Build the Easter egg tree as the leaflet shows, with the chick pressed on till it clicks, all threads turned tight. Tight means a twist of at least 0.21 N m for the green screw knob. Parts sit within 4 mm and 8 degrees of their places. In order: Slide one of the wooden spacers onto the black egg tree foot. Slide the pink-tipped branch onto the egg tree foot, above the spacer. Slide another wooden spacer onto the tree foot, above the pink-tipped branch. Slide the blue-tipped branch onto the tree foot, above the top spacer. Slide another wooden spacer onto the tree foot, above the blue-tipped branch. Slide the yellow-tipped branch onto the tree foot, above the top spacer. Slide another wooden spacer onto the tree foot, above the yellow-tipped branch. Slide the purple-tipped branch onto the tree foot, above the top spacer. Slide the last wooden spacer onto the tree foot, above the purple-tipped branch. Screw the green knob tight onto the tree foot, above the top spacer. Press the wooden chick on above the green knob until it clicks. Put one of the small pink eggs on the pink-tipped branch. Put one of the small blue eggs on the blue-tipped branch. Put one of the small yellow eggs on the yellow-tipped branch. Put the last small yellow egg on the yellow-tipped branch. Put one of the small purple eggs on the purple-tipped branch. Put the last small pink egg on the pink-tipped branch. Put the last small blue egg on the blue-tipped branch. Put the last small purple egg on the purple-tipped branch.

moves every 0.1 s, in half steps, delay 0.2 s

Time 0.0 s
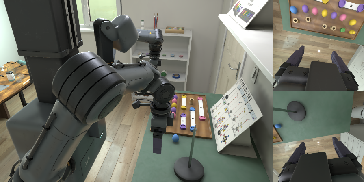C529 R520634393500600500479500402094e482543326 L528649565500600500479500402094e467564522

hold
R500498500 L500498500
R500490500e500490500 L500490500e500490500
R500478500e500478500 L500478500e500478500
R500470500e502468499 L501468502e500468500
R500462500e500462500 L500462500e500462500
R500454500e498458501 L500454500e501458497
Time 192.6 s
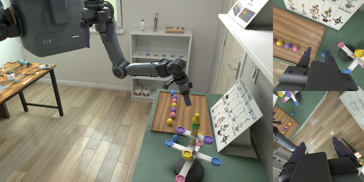C529 R463559451500600500424500435094e392468421 L569654494535594500500500400050e475622540

L502546600501480491500
L501546598501480491500e466494556
L499544599503480490500e470490556
L498544601503478490500e470490550
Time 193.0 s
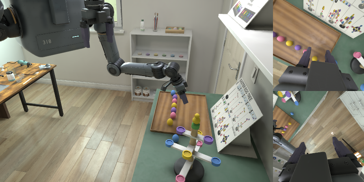C529 R463559451500600500424500435094e392468421 L570665516541591506516500401050e466622552

L495544600503478490500e470490544
L496542602503478490500e473490540
L496540602503478490500
L493542601505476490500
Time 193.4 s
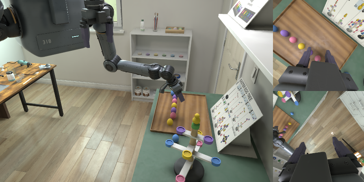C529 R463559451500600500424500435094e392468421 L569674539546588515532500405050e459620562

L491538595505478490500
L492534586503480492500
L493528571504482494500
L495520555504486494500
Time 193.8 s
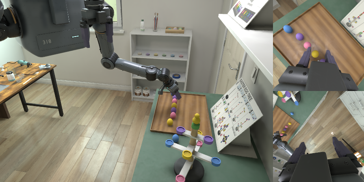C529 R463559451500600500424500435094e392468421 L568683560548584526548500412050e455618567

L497514537503492497500
L497508520502496499500
L499504509500498500500
hold
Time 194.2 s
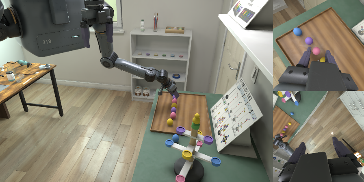C529 R463559451500600500424500435094e392468421 L567686569548582531554500416050e455618568

hold
hold
L503510501
L505522502
L508536505
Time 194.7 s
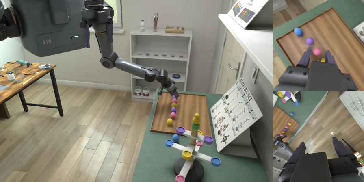C529 R463559451500600500424500435094e392468421 L567687569548582531554500416050e455618568

L509548507
L508550505
L505542502e521500494
L504528500
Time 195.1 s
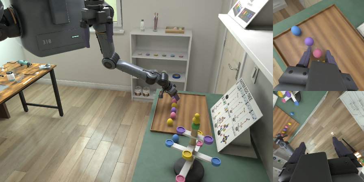C529 R463559451500600500424500435094e392468421 L569696571548582531554500416050e459619565

L503516503
L500510500
hold
hold
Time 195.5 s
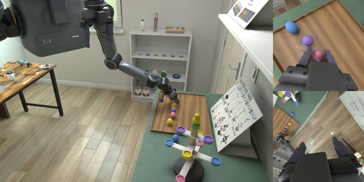C529 R463559451500600500424500435094e392468421 L570701571548582531554500416050e462619565

L500500500500500500471
hold
hold
hold
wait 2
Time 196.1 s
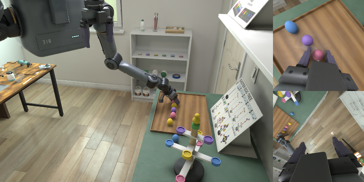C529 R463559451500600500424500435094e392468421 L570702571548582531554500416038e462619565

hold
hold
L500490500
L500478500
L500462496
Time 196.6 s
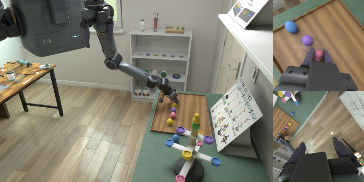C529 R463559451500600500424500435094e392468421 L570701571548582531554500416035e462619565

L501450487500504500500
L502448467500512500500
L504456443500520500500
L507466416500526500500
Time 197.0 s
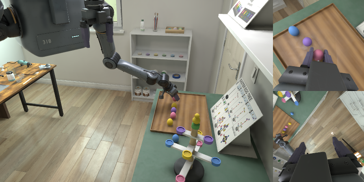C529 R463559451500600500424500435094e392468421 L570691567549582529550500414035e458618567

L507474401500532500500
L507478395500536500500
L507480395500536500500e513500501
L506480393500536500500
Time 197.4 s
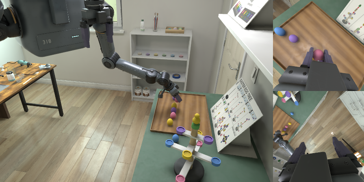C529 R463559451500600500424500435094e392468421 L571684547555582517529500404035e458618567

L506482393500536500500
L506484391498536501500
L506486393498538501500
L506488393500538500500
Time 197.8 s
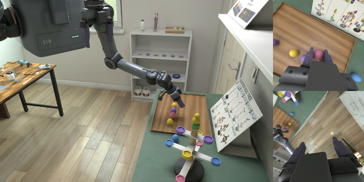C529 R463559451500600500424500435094e392468421 L572680523557582501502500400035e463619565

L504490393500536500500
L502492392498536501500
L502494392498536501500
L504494393500536500500
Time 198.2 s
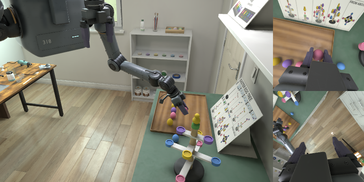C529 R463559451500600500424500435094e392468421 L573678499555582485473500404035e469620558

L504496393500536500500
L503498394500536500500
L501500395500536500500
L504502402498532501500
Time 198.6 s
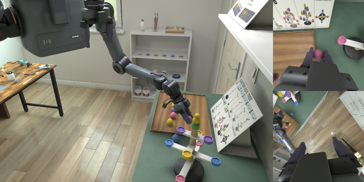C529 R463559451500600500424500435094e392468421 L574678478550582472451500413035e476620551

L506504408498528501500
L511508421500524500500
L516510436500518500500
L517510455500510500500
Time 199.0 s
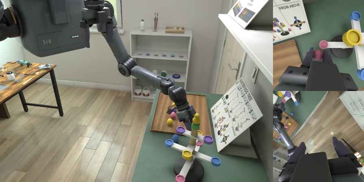C529 R463559451500600500424500435094e392468421 L575679454541582460430500428035e488618536

L516510468500504500500
L513508482
L508504493
L503502497
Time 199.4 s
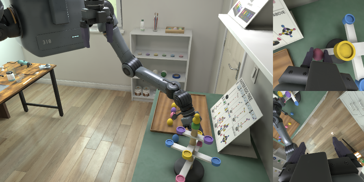C529 R463559451500600500424500435094e392468421 L579681446539582458427500432035e493615528

hold
L500500500
hold
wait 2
L501502502
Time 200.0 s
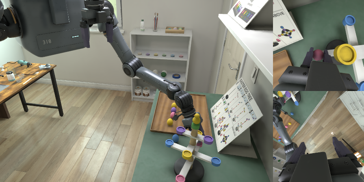C529 R463559451500600500424500435094e392468421 L579681446539582458427500432035e494615528

L501506502
L501510502
L501510502
L501508502
L500508500500500500510
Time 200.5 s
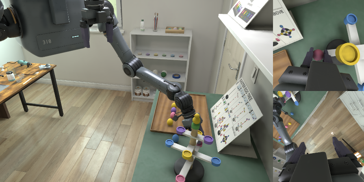C529 R463559451500600500424500435094e392468421 L579683446539582458427500432035e494615528

L500504500500500500508
hold
hold
hold
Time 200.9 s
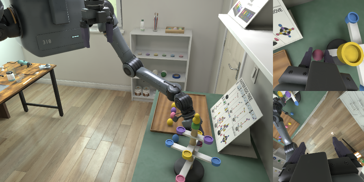C529 R463559451500600500424500435094e392468421 L579684447539582458427500432045e494615527

hold
hold
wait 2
L495494504
L491484510
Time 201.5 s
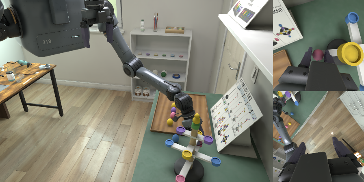C529 R463559451500600500424500435094e392468421 L579684447539582458427500432043e494615528

L487472522500498500500
L485464534500496500507
L484472553500488500500
L487482571500480500500
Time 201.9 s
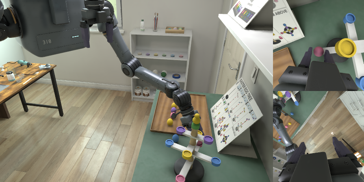C529 R463559451500600500424500435094e392468421 L577679450540582459428500431043e492616531

L491496589500474500500
L498504601500468500500
L498508608500466500500
L498508608500466500500e462500557
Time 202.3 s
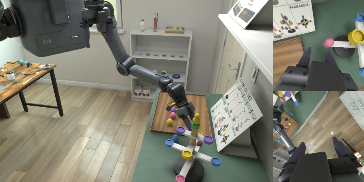C529 R463559451500600500424500435094e392468421 L575676471547582467443500418050e481620546

L499510610500466500500
L499508610500464500500
L496510608500464500500
L496510608500464500500
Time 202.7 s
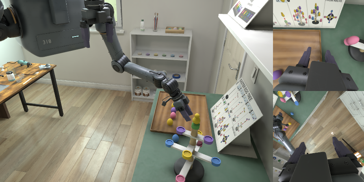C529 R463559451500600500424500435094e392468421 L574678495554582481467500406050e472620557

L497508610500464500500
L497508610502466499500
L497510610502466499500
L495510611500464500500
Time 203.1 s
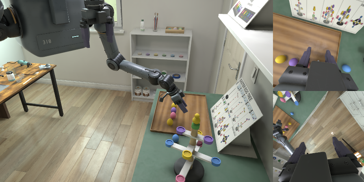C529 R463559451500600500424500435094e392468421 L574680520557582496493500400050e464619564

L494508609500464500500
L495508611500464500500
L495508611500466500500e487494516
L493508610502466499500
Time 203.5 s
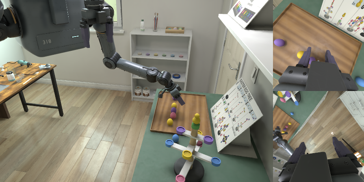C529 R463559451500600500424500435094e392468421 L573682544556582511521499402050e458618567

L495508611502464499500
L494510607500464500500
L494508609500466500500
L492508608500466500500
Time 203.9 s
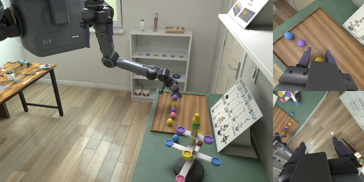C529 R463559451500600500424500435094e392468421 L571684569551582526546500411050e457617569

L493508599500468500500
L494506590502470499500
L494504575503476501500
L496504557501482502500
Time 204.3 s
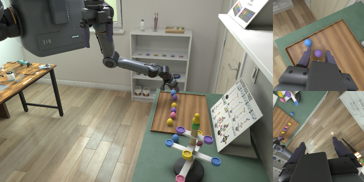C529 R463559451500600500424500435094e392468421 L570686591543582538566499425050e459617569

L497502537500486500500
L498500522500492500500
L499502509
L501500502
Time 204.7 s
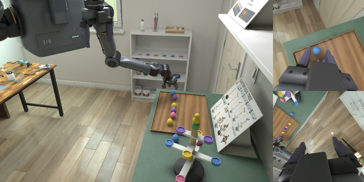C529 R463559451500600500424500435094e392468421 L569686601538582542574500433050e461617570

hold
hold
L503510501e505496507
L504522505
L506538511
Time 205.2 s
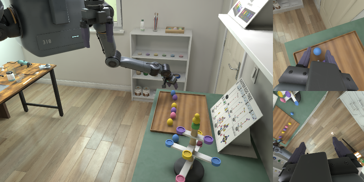C529 R463559451500600500424500435094e392468421 L569687601538582542574500433050e462616570

L507550508
L507550508
L507542506
L503530503
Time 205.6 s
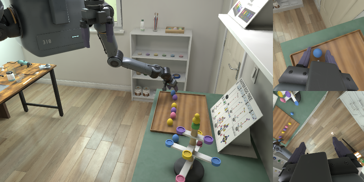C529 R463559451500600500424500435094e392468421 L571696603538582542574500433050e467616569

L501516502
L501506502
L500502500
hold
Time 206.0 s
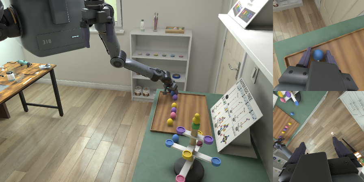C529 R463559451500600500424500435094e392468421 L571701604538582542574500433050e470616568

L500500500500500500471
L500502500
hold
hold
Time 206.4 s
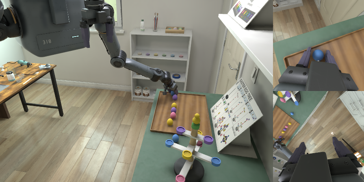C529 R463559451500600500424500435094e392468421 L571702604538582542574500433050e470616568

hold
hold
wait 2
L500490500
L500478500
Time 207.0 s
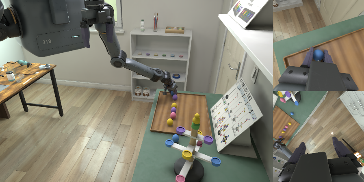C529 R463559451500600500424500435094e392468421 L571702604538582542574500433035e470616567

L499462496
L498450488500504500500
L494450468500510500500
L488456447500518500500
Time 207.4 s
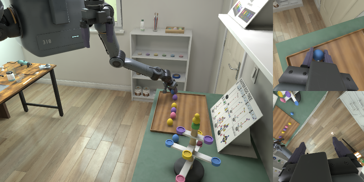C529 R463559451500600500424500435094e392468421 L571695603539582542574500432035e466617569

L485466422500526500500
L483474406500532500500e454498509
L482476398500534500500
L482476398500536500500
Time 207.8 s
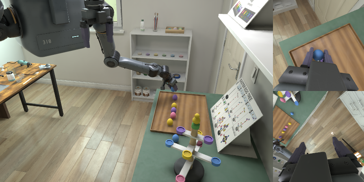C529 R463559451500600500424500435094e392468421 L569686589545582535562500421035e455617570

L482478396500536500500
L482478396500536500500
L480480396498536501500
L480480396498534501500e488494507
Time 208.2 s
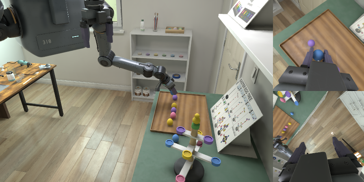C529 R463559451500600500424500435094e392468421 L564681566553582522538501408035e448616572

L479480395500534500500
L481482394500536500500
L481484394500536500500
L479482395499536498500
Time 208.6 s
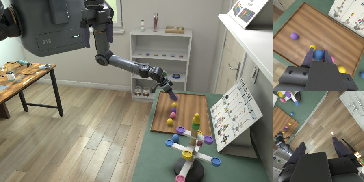C529 R463559451500600500424500435094e392468421 L560676542557582507512501401035e446615573

L477482395498536501500
L477484393498536501500
L478486393500536500500
L477488395500536500500
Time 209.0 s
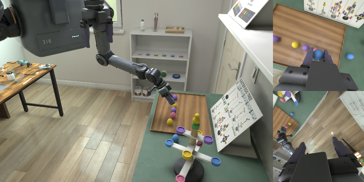C529 R463559451500600500424500435094e392468421 L555672519557582491484500401035e449616572

L477486393498536501500
L475488394498536501500
L475490396500536500500e535512474
L475490396500536500500
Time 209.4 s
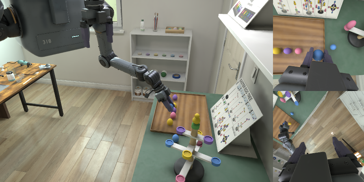C529 R463559451500600500424500435094e392468421 L549669495552582476458500409035e454618567

L477490393500536500500
L474492392498536501500
L475492396498536501500
L474494399500536500500
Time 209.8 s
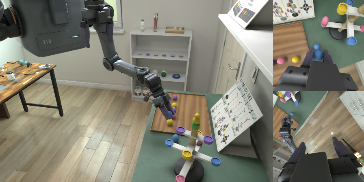C529 R463559451500600500424500435094e392468421 L544667471544582463435500424035e462621558

L478494402500532500500
L482498408501528502500
L489502421501524502500
L497506435500518500500
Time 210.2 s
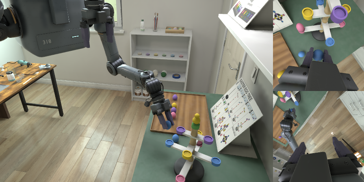C529 R463559451500600500424500435094e392468421 L539666449533582453418500443035e469623545

L504508454
L509508467498504501500
L507508480
L505506490500500500500
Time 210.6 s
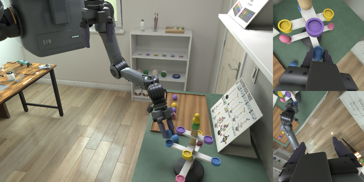C529 R463559451500600500424500435094e392468421 L538668436527582450412500453035e475622536

L502502495
hold
hold
hold
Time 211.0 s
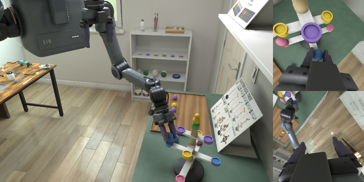C529 R463559451500600500424500435094e392468421 L539669433527582449412500453035e476622535

L501502502
L501506502
L501510502
L499514503
L499512503
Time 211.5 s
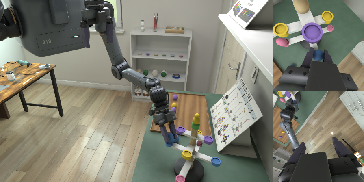C529 R463559451500600500424500435094e392468421 L540669434527582449412500453035e476622535

L500508500500500500510
L500504500500500500508
hold
L500500500
